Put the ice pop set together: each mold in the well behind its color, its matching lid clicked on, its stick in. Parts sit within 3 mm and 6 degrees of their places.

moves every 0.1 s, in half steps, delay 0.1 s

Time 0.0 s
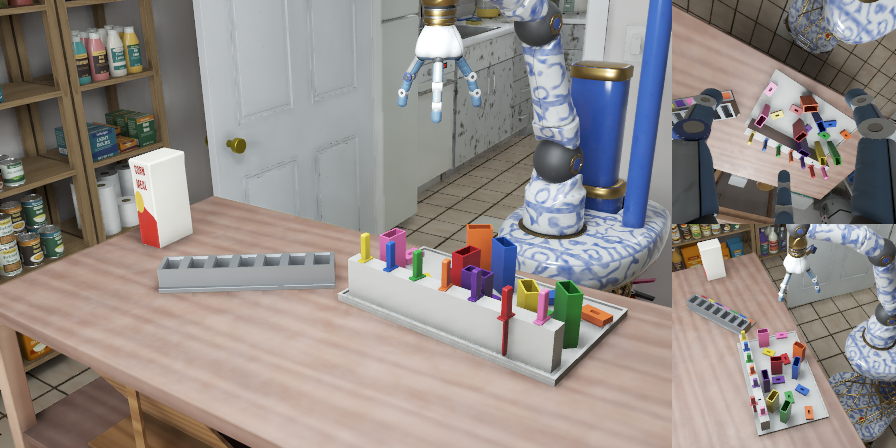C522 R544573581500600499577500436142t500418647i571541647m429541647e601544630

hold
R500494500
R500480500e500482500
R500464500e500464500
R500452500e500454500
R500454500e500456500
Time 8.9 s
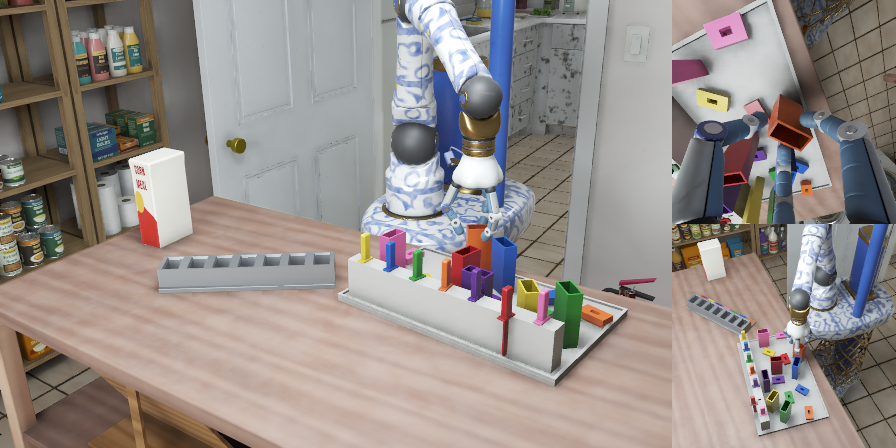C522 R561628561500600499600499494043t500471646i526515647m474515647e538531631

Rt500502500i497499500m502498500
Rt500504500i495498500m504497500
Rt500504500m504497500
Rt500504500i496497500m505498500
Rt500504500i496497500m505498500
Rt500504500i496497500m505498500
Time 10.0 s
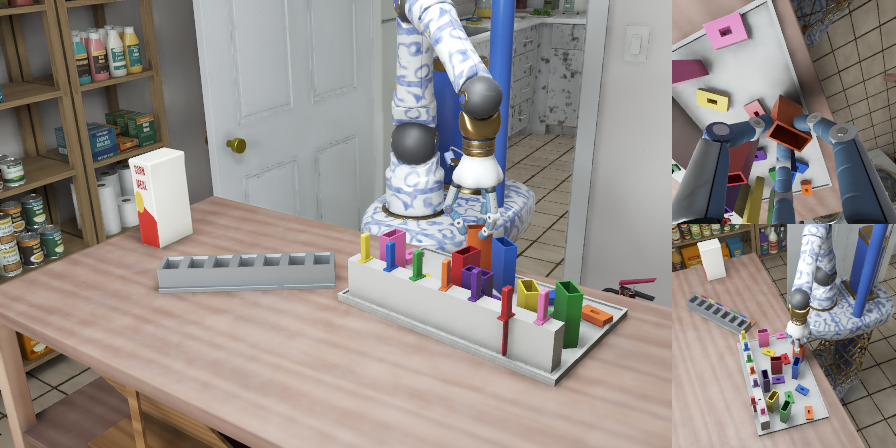C522 R561628561500600499600499494028t500477646i518510647m481510647e538531631

Ri487493493m514493493
hold
hold
R498476499
R497450501500502500500
R493422500500506500500
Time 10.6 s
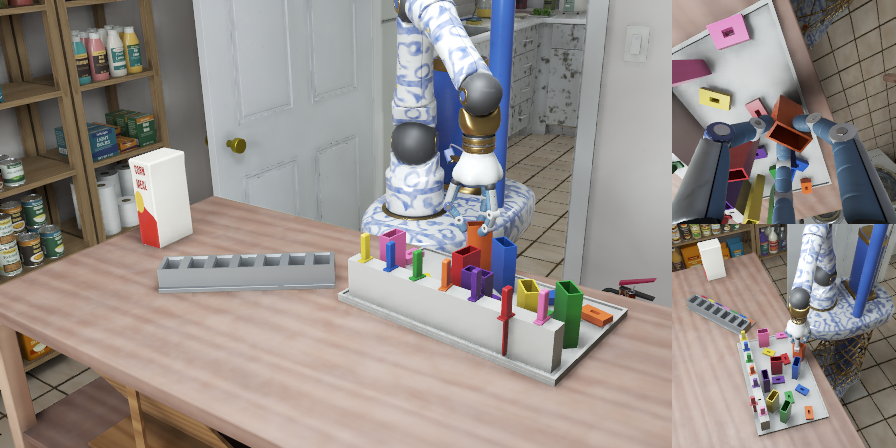C522 R560625561500600499600500493026t500478646i518510646m482510646e539530632

R483404501500510500500
R467400500500518500500
R451410502502528501500
R441432503502534501500
R436454504502538501500
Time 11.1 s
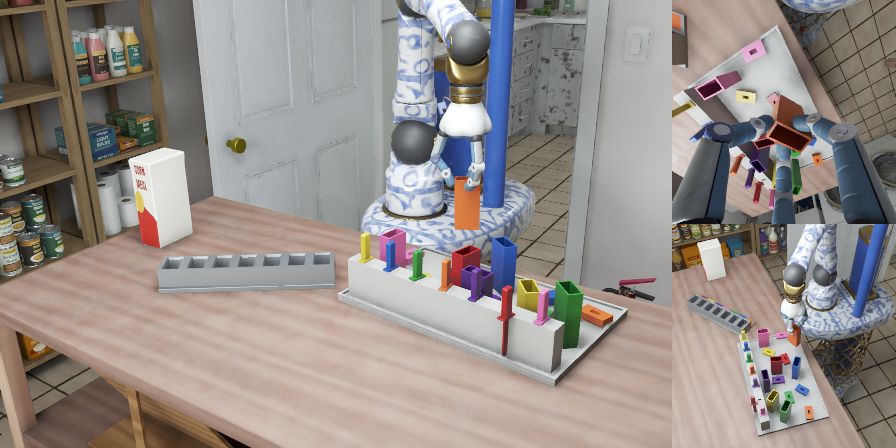C522 R553602561500600499597500478026t500478646i518510646m482510646e540528641

R436472504500538500500
R436486504500538500500
R436494504502538501500
R436500504502538501500
R436502504500538500500
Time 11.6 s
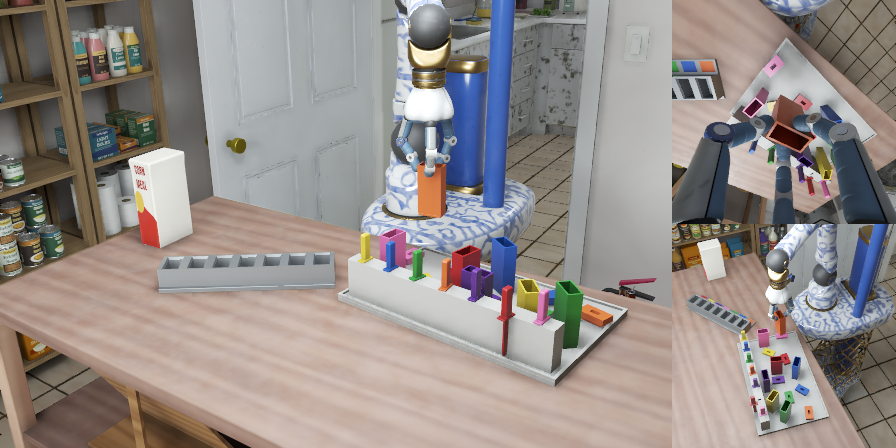C522 R536597563500600500584500446026t500478646i518510646m482510646e539528643

R437504506500538500500
R436504504502538501500
R436504504502538501500
R436502504500538500500
R437502506500538500500t500510496m514494494
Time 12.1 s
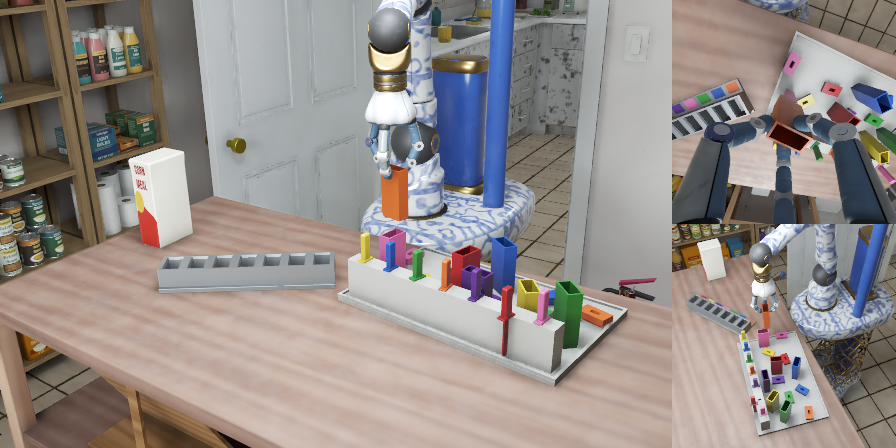C522 R519598564501600500561500421026t500478646i518510646m482510646e537528642

R437504506502538501500
R436506504501538503500
R436508504501536503500
R437512506502536501500
R437520506500538500500
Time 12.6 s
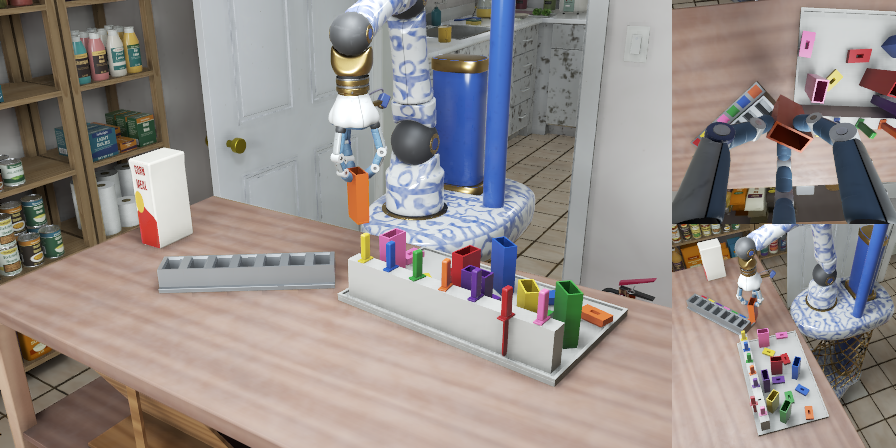C522 R503599565501600501531500405026t500479646i518510646m482510646e533529640

R439530504499538502500
R443548504499534502500
R450562504502528501500
R469560504502518501500
R487548501499508502500
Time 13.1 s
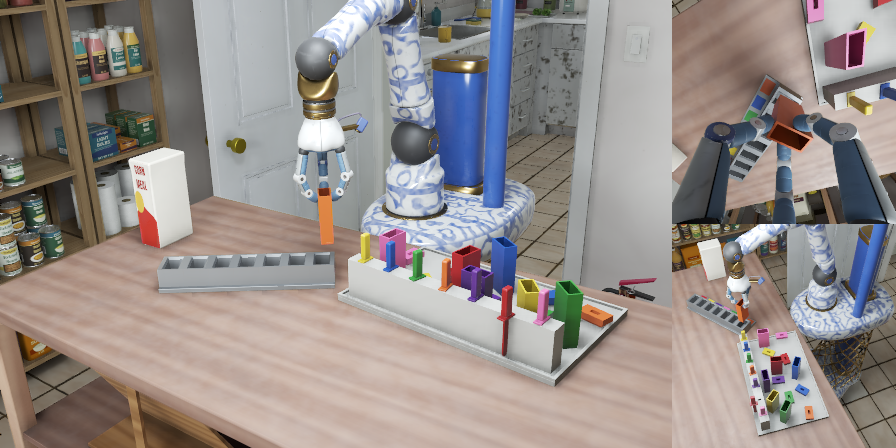C522 R488611566501600501501501400026t500479646i518510646m482510646e527531635

R500526500
hold
hold
hold
hold
R496506500500502500500
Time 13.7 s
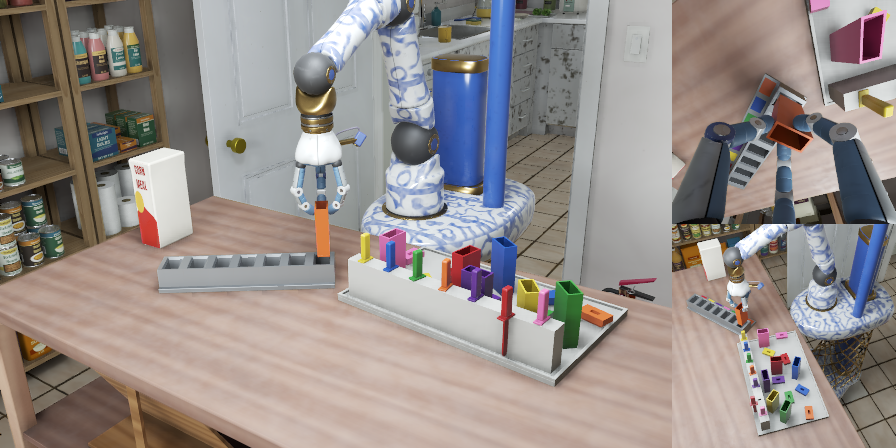C522 R488616566500600500500500400026t500479646i518510646m482510646e526531633

R494514498499502502500
R497520498501502503500
R498524499
R500534500500500500500i487494494
R499542502
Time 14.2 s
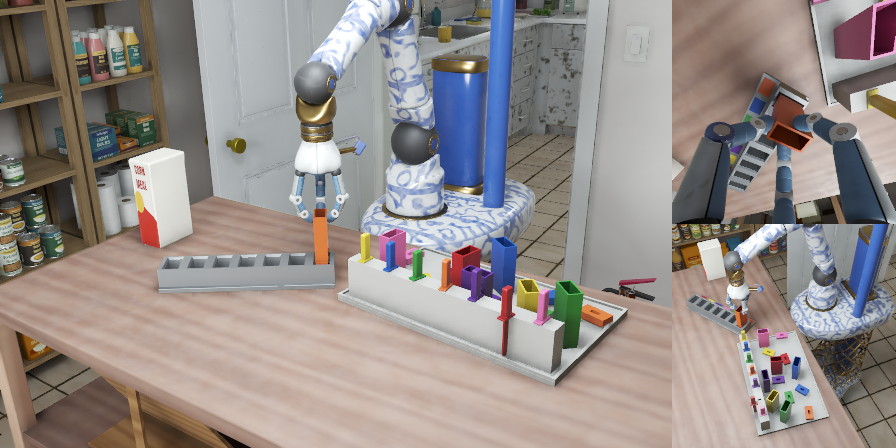C522 R487621565499600501498501400026t500479646i518510646m482510646e525532632

R500542500
R500534500
R500518500
hold
hold
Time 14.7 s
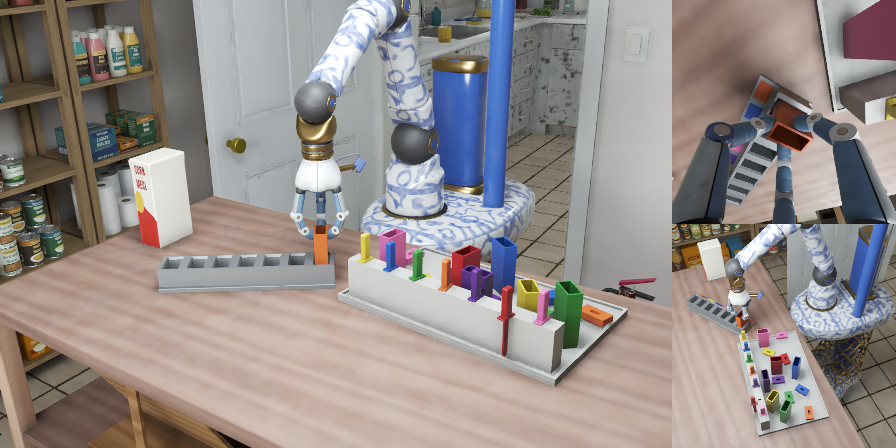C522 R487628565499600500498500400026t500479646i518510646m482511646e523533630

hold
Rt500505498i493497497m507497497
Rt500501500i499500500m501500500
Rt500499500i501500500m499500500
Rt500498500i501501500m499501500
Rt500497500i502501500m498501500
Rt500497500i502501500
Rt500494500i506504500m494504500
Ri505503500m495503500
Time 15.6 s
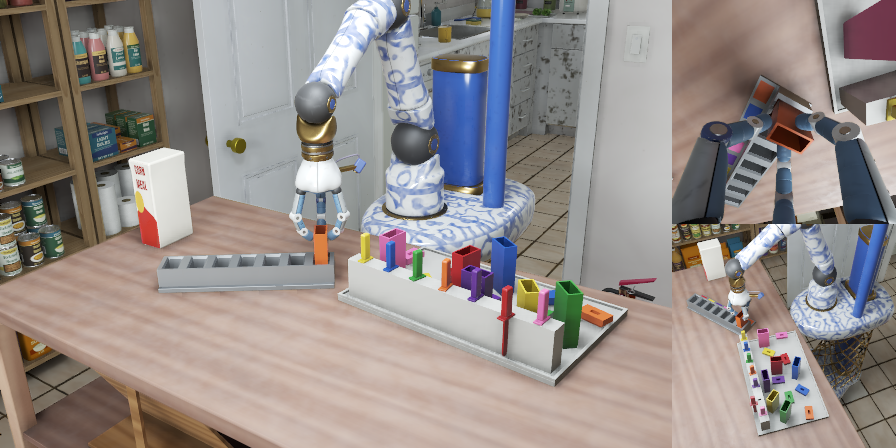C522 R487629565499600500498500400033t500475646i521512646m479512647e523533630

R500500500
hold
hold
hold
R500488500
R500468500
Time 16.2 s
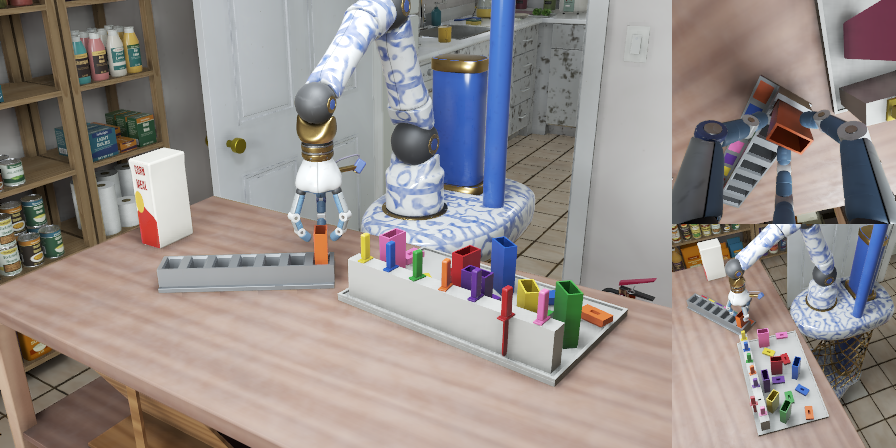C522 R487629565499600500498500400043t500471646i525515646m474515647e523533630

R515456495500504500500
R541454488500512500500
R569464480500518500500
R591474472500522500500
R600484468500526500500
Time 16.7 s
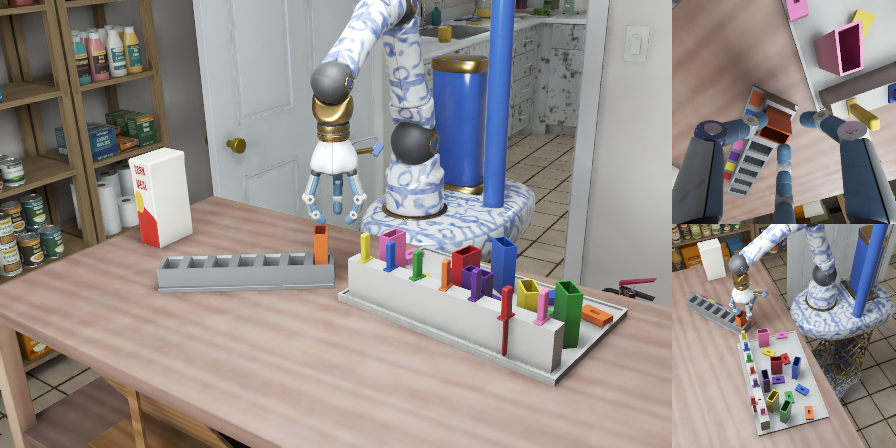C522 R497619562499600500489500401043t500471646i525515646m474515647e527531633

R603490468500526500500
R603492468500526500500
R603494468499528497500
R603494468499528497500
R605494469498526499500
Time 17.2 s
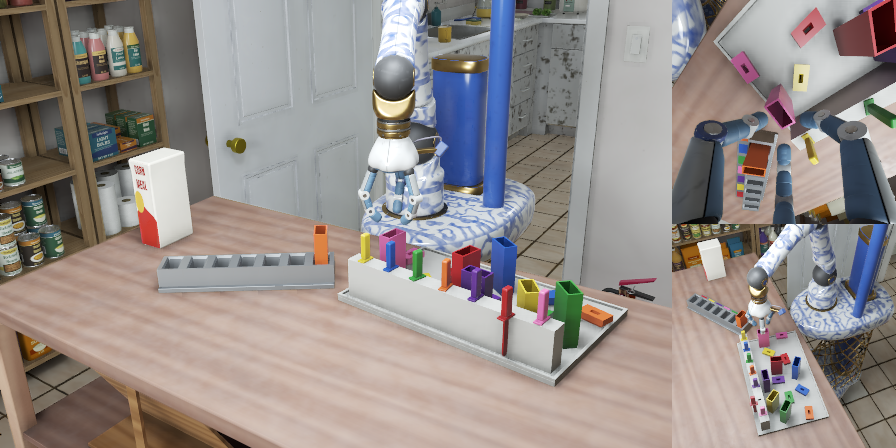C522 R524616554499600500465500406043t500471646i525515646m474515647e533531631

R605494469500526500500
R605496469500526500500
R603498468498528499500
R603498468498528499500
R600502468498526499500
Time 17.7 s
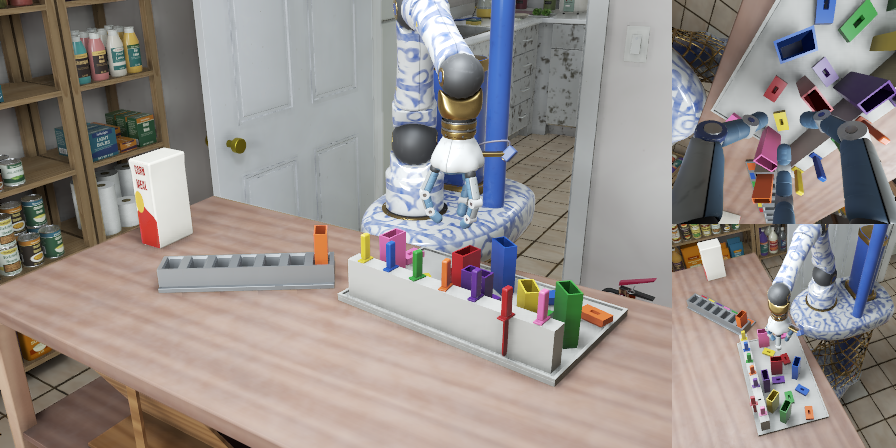C522 R551615546499600500444500417043t500471646i525515646m474515647e538533624

R595510470498524499500
R576518477498520499500
R546526487498512499500
R520524494
R506512499499502497500
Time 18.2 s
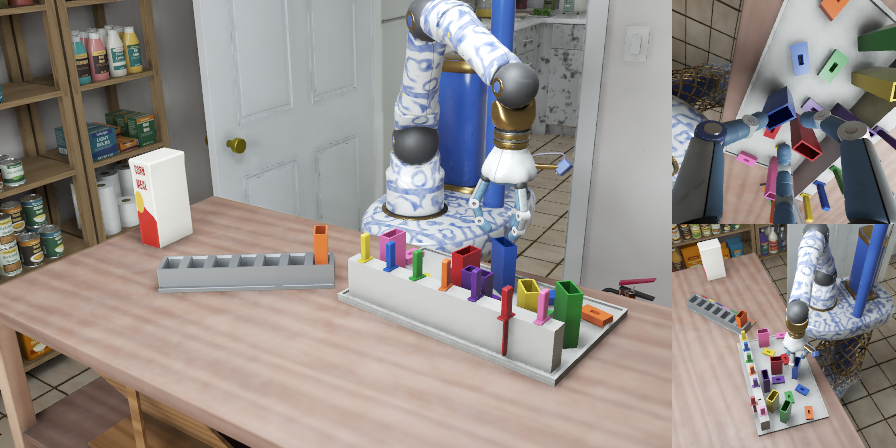C522 R570619540499600500431500428043t500471646i525515646m474515647e544537615

hold
R499500502500500500500
hold
hold
R499516502
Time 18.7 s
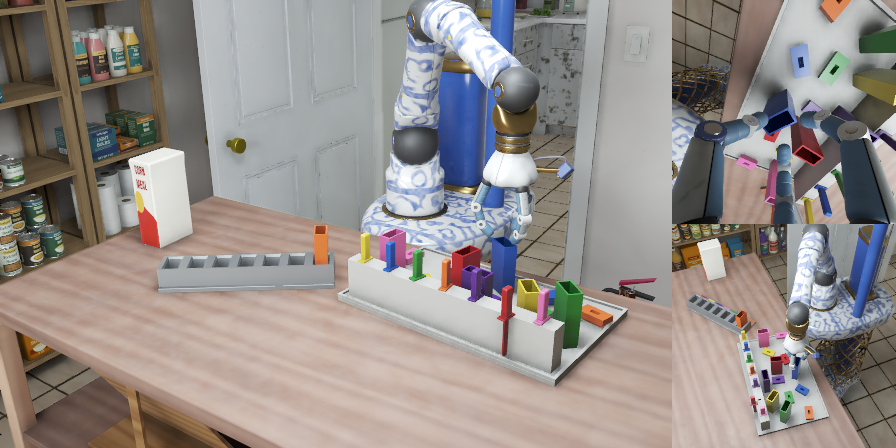C522 R571620540500600500431500428043t500471646i525515646m474515647e544538614

R500532504498500499500
R500538504
R499532502
R500518500
hold
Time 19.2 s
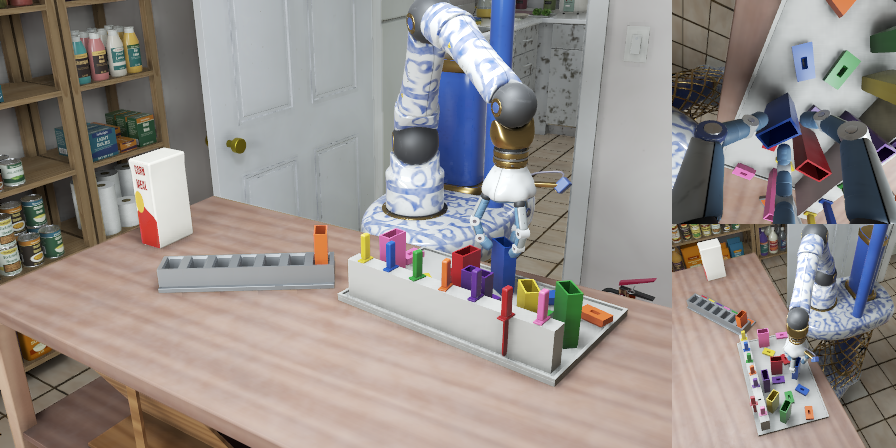C522 R571628541500600499430500428043t500471646i525515646m474515647e544538613

hold
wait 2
Rt500504500i496498500m504497500
R499500502
Ri496498500m504498500
Rt500504500i496498500m505498500
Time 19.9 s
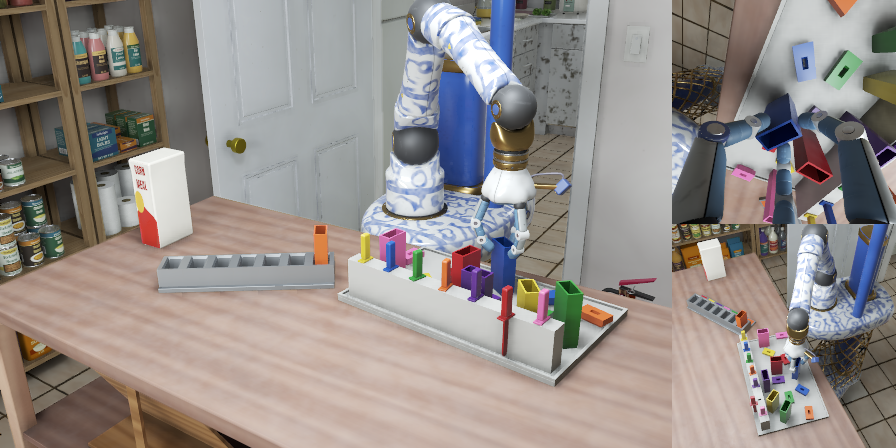C522 R571628541500600499431500428036t500474646i523513646m477513647e544538613

Rt500504500i496498500m505498500
Ri496497500
Rt500504500i499499500m504497500
Rt500502499i497498498m503498498
Rt500506498i491495496m508495496
Rt500510496i486492493m513492493
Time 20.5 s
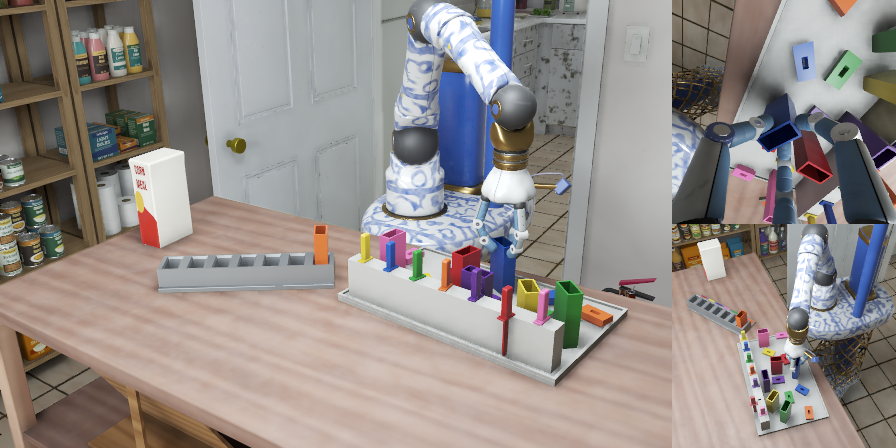C522 R571628541500600499431500428029t500478647i520512647m481511647e544538613

Rt500510495m513492493
hold
hold
Rt500509496
Rm512493494
